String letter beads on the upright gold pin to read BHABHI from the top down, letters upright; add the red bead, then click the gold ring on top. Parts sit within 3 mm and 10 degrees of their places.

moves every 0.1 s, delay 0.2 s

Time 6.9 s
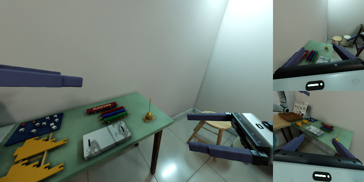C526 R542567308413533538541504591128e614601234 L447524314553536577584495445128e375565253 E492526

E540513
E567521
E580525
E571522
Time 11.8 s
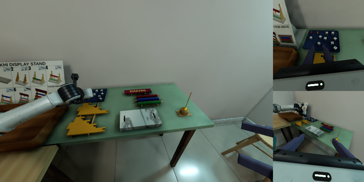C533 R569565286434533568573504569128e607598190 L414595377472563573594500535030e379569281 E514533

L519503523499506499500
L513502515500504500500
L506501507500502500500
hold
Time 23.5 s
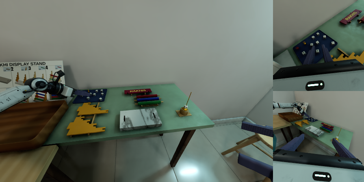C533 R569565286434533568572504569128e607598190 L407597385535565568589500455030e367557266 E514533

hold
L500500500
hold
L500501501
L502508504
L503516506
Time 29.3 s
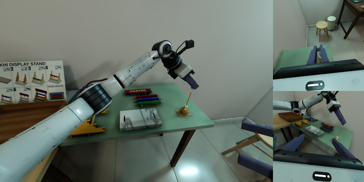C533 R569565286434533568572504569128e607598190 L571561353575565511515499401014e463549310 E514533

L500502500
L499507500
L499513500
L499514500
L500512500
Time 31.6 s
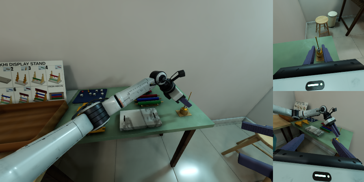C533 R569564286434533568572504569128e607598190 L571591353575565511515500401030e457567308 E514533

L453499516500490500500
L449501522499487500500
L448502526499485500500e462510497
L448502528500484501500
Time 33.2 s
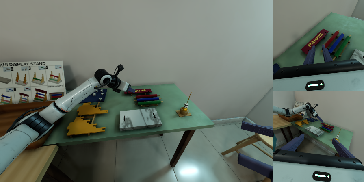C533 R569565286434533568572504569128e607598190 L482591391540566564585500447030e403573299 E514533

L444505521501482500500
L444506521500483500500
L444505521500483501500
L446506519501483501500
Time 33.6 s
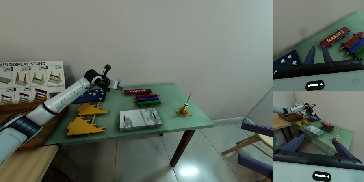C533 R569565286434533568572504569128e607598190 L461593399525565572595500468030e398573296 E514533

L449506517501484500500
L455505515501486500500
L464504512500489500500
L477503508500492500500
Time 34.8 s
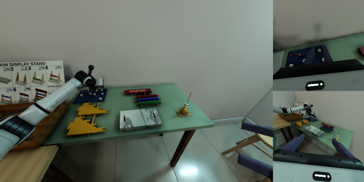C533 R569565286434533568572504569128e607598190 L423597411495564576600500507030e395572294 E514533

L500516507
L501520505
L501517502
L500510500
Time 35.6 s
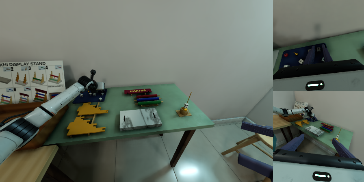C533 R569565286434533568572504569128e607598190 L423605413495564576600500506030e396574294 E514533

hold
hold
hold
hold
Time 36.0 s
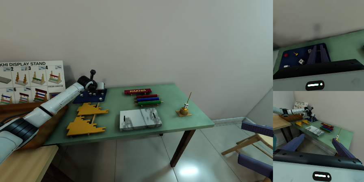C533 R569565286434533568572504569128e607598190 L423605413496564576600500505015e396574294 E514533

L500498500500500500494
L500487500
L504476499
L521474492500505500500
L541478486500510500500
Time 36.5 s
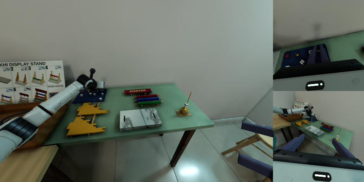C533 R569565286434533568572504569128e607598190 L423600413496564577600500506014e396573295 E514533

L550483483500512501500
L554486482499513500500
L555488481499514500500
L555488480500514500500
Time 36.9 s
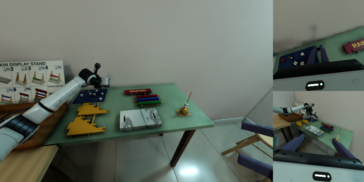C533 R569565286434533568572504569128e607598190 L444592406508564576599500489014e397572296 E514533

L555488479500515499500
L554488479500515499500
L554487479500515500500
L554487478500515500500
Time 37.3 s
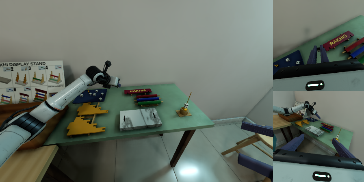C533 R569565286434533568572504569128e607598190 L465587399523564573595500470014e401572298 E514533

L554487478500516500500
L554488478499516500500
L554486477499516500500
L553487477500516499500
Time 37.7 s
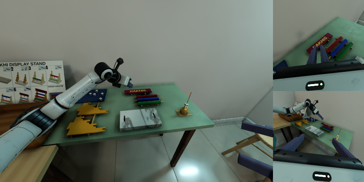C533 R569565286434533568572504569128e607598190 L489582389539564566586501449014e408571302 E514533

L553488477500516499500
L553487477500516500500
L553487476500516500500
L553488476500517500500
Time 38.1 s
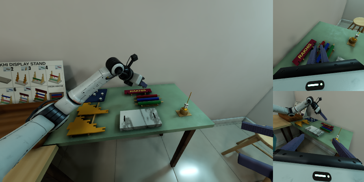C533 R569565286434533568573504569128e607598190 L515575378555565553569500428014e422568308 E514533

L553487476500517499500
L553487476500516499500
L552488476500516500500
L552487476500516500500
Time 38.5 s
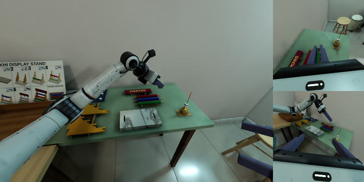C533 R569565286434533568573504569128e607598190 L536570369566565539551500414014e432564311 E514533

L549487477500515499500
L545489479500514499500
L537491483501512500500
L529493487501509500500
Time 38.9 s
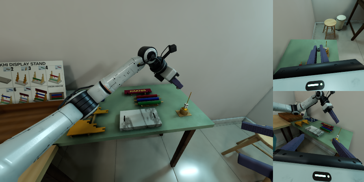C533 R569565286434533568573504569128e607598190 L560564358574565520527499404014e453556311 E514533

L518495491500506499500
L510497495500503499500
L507498497500502500500
L507499497500502500500
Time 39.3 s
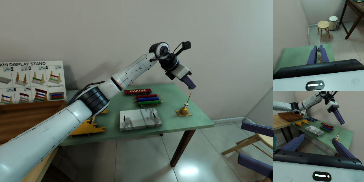C533 R569565286434533568573504569128e607598190 L570562354575564513517500401014e461552310 E514533

L505499498
hold
hold
hold
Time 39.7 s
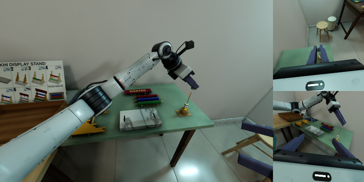C533 R569565286434533568572504569128e607598190 L572562353576564512515500401014e463551309 E514533

L499508500
L499515500
L499516500
L500514500500501500500
L500520500e501514498
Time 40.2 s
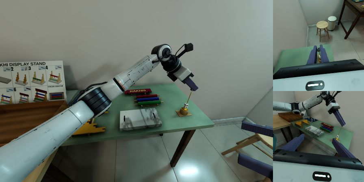C533 R569565286434533568572504569128e607598190 L571566353576564512516500401014e462554309 E514533

L500529500
L500535499
L500535500
L500528500
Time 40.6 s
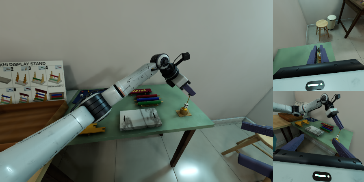C533 R569565286434533568572504569128e607598190 L571576353576564511515500401014e461561308 E514533

L500519500500500500516
L500510500
hold
L499501500
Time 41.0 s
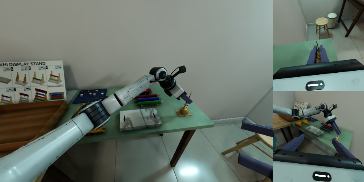C533 R569565286434533568572504569128e608598190 L571587353576564511515500401014e460566307 E514533

hold
hold
hold
hold
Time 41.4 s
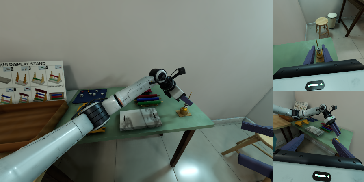C533 R569565286434533568572504569128e607598190 L571587353576564511515500401030e459567307 E514533

L489499499
L476497498
L462496504500498500500
L454496511500496500500
L450498516500495499500
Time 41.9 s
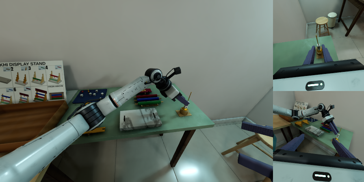C533 R569565286434533568572504569128e607598190 L562586353576564513516500401030e450569309 E514533

L450497519500494499500e462510498
L449498521499494499500
L449498521500494499500
L449497521500494499500
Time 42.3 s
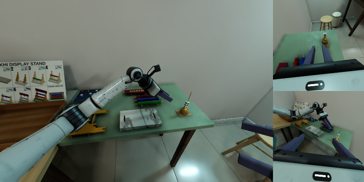C533 R569565286434532568572504569128e607598190 L539585361575563519525500403030e433573308 E514533

L450497520500494499500
L449497520500493500500
L448497520500493500500
L449496520500493499500
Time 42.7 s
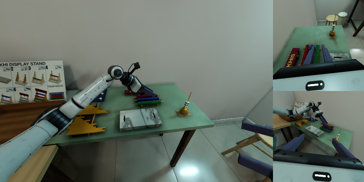C533 R569564286434532568572504569128e607598190 L517584370574562527535500406030e417574305 E514533

L449497519500493499500
L448497518500493500500
L447497519501492500500
L448501519501491499500
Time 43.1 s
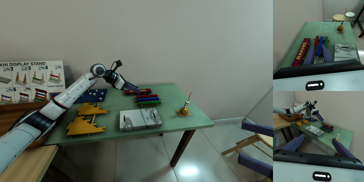C533 R569564286434533568572504569128e608598190 L494582378571561535544500410030e404572300 E514533

L448505518501490499500
L447507518501488499500e478503483
L448509518501487498500
L448513518501487498500
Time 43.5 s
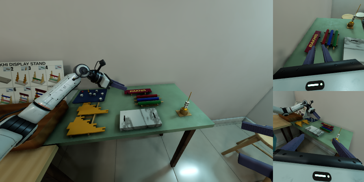C533 R569565286434533568572504569128e608598190 L470583386566559547558500418030e393572293 E514533

L448514518502487499500
L449515517502486499500
L451516517502486498500
L456515515502488498500
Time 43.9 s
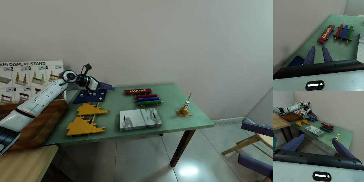C533 R569565286434533568572504569128e607598190 L448589393557556560573500431030e385573285 E514533

L464514512501490499500
L474510508501492500500
L483507505501494500500
L489504503501496500500
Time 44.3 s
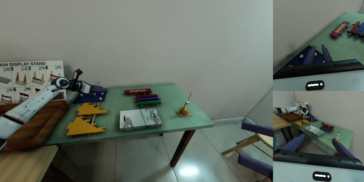C533 R569565286434533568572504569128e607598190 L432595398548554569582500443030e381574280 E514533

L492503503500497500500
hold
L499501500
hold
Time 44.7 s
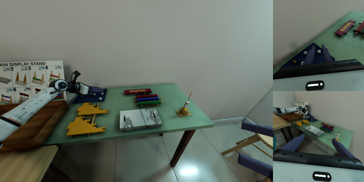C533 R569565286434533568572504569128e607598190 L428597399545554572585500447030e380574279 E514533

L500500500
L500501501
L502508504
L504516506
L503519504
L501517501
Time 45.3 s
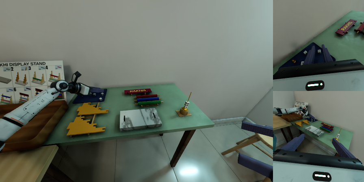C533 R569565286434533568572504569128e607598190 L429600401545554572585500447030e382575280 E514533

L500510500501500500500
L500503500
hold
L500500500500500500479
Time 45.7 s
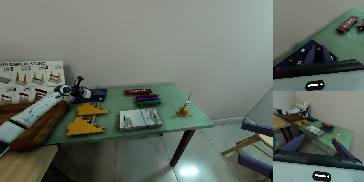C533 R569565286434533568572504569128e608598190 L429605401545553572585500447030e383577279 E514533

hold
hold
hold
hold
hold
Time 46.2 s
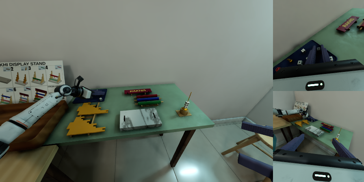C533 R569565286434533568572504569128e607598190 L429605401545553572585500447014e383577279 E514533

L500498500500500500494
L500488500
L502477499
L517471494499504500500
L534471488499509500500
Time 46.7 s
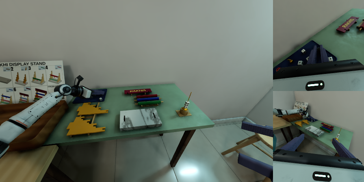C533 R569565286434533568572504569128e608598190 L429601401545553572585500447014e382576280 E514533

L544472485500511500500
L548475484500512500500
L550477483499513500500
L550478483499513500500
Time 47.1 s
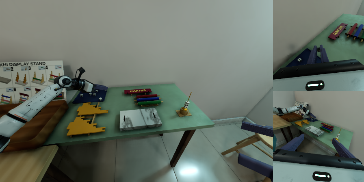C533 R569565286434533568572504569128e607598190 L441590397552553567579500439014e383573283 E514533

L550480483500512500500
L551482482500511500500
L551484482500511500500
L551485483500510500500
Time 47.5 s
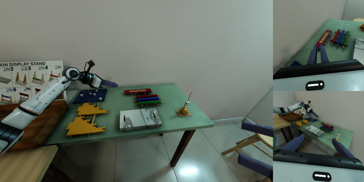C533 R569565286434533568573504569128e608598190 L466580389564554554565500424014e391572291 E514533

L551487482500509500500
L551488482500509500500
L551489483500509499500e530501516
L552490483500509499500
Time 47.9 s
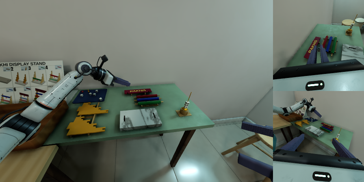C533 R569565286434533568573504569128e608598190 L489574381571555544553500415014e401571299 E514533

L552490482500508499500
L552491482500508500500
L551492482500507500500
L551492482500507499500
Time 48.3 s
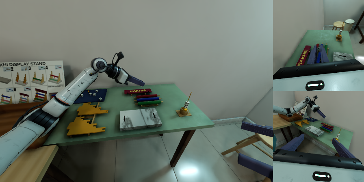C533 R569565286434533568573504569128e607598190 L512569373577554535541500409014e415570306 E514533

L551492482501507499500
L552493482501507500500
L552493482500507500500
L551493482500507499500
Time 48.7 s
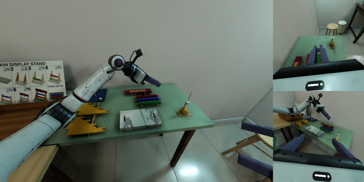C533 R569565286434533568573504569128e607598190 L534566366580554526531500405014e430567310 E514533

L549494482500507499500
L546494483500506499500
L540494486500505499500
L531496489500504500500
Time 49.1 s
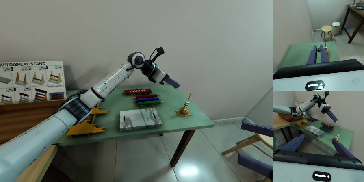C533 R569565286434533568573504569128e607598190 L557563358583553517520500402014e447562311 E514533

L520498492
L512498495501501499500
L508499497
L507500498500501500500
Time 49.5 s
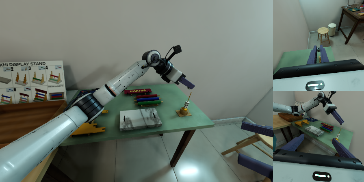C533 R569565286434533568573504569128e607598190 L569562354584553513516500401014e455559310 E514533

hold
hold
L500500500
hold
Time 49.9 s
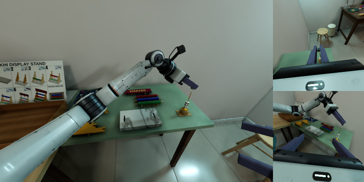C533 R569565286434533568572504569128e607598190 L571562353584553512514500401014e457559310 E514533

L500501500
L500507500
L500514500e502511498
L500514500
L500512499
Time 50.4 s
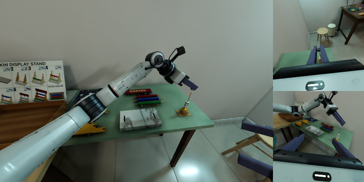C533 R569565286434533568572504569128e607598190 L571565353584553512515500401014e457561310 E514533

L500515500
L500522500
L500528500
L500530500
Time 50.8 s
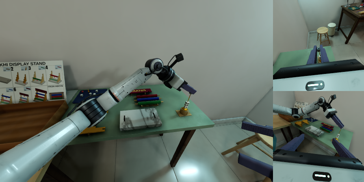C533 R569564286434533568572504569128e608598190 L571572353584553512515500401014e456566309 E514533

L500525500
L500518500500500500516
L500509500
hold
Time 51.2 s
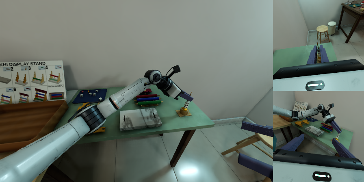C533 R569564286434533568572504569128e608598190 L571582353584553512514500401014e454571307 E514533

hold
hold
hold
hold
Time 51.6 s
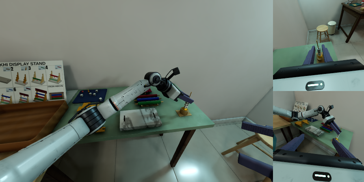C533 R569564286434533568572504569128e608598190 L571583353584553512514500401030e454572307 E514533

hold
L489499499
L476497498
L462496502499499500500
L454495507499498501500
L450495511500497501500
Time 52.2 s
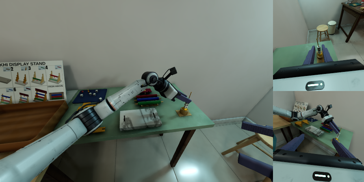C533 R569564286434533568572504569128e608598190 L564582353584553513515500401030e446574307 E514533

L449495514500496502500
L449495515499495502500
L449495516499495502500e467501495
L448496515499495501500
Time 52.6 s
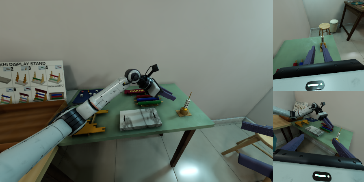C533 R569564286434532568572504569128e608598190 L542580358582555517521500402030e429574307 E514533

L448497515499494501500
L448497515500493502500
L449497515500493502500
L448498515499492502500
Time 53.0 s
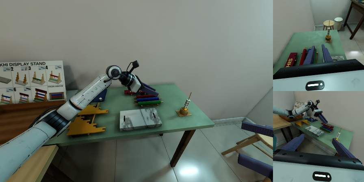C533 R569565286434533568572504569128e607598190 L519578364579556524529500404030e414574303 E514533

L447499515499491502500
L448503514499490502500
L448506513499489501500
L448509513499488501500
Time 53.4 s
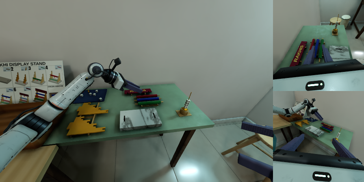C533 R569565286434532568572504569128e607598190 L496578370574559534542500409030e400572297 E514533

L447512512500487501500
L447514512500486501500
L448516511500485501500
L448517511500485500500
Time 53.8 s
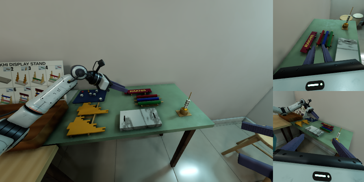C533 R569565286434533568572504569128e607598190 L473582375565560546558500418030e386571287 E514533

L448517511499485500500
L450518510499486501500
L453518508500486501500
L460516507500488500500
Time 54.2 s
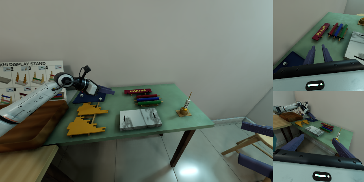C533 R569565286434533568572504569128e607598190 L450589380553560559575499434030e376568276 E514533

L469512506500490500500
L479509504500493501500
L487505502500496501500
L492503501500497500500
